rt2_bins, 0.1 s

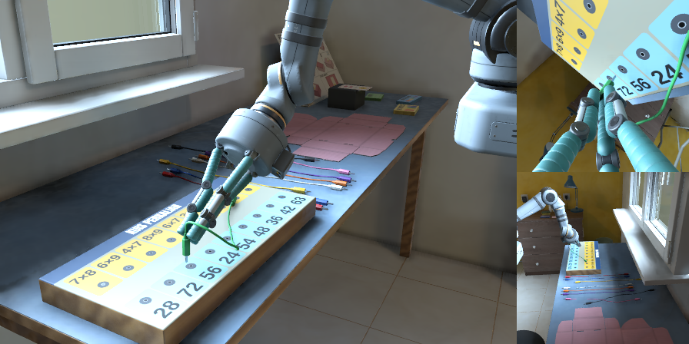R 452 510 96, 16 77 -62, -14 -61 -78, 8. Camera 58 1030 430, 45 -82 -35, -88 -48 0

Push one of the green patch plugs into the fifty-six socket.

0 127 126 128 128 129 128 254
